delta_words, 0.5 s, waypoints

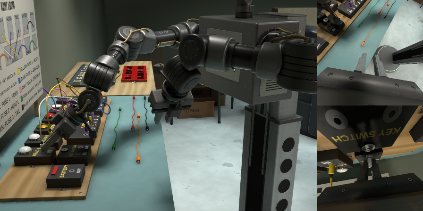R -365 471 1086, -71 69 -13, 18 0 -98, 12. L 9 356 1008, -23 77 60, 93 0 36, 23. Base. Camera 536, 0 30 95, 100 1 0

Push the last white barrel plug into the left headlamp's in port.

R up 1 tipaway 0 open 15 L right 0 tipaway 0 B500500500
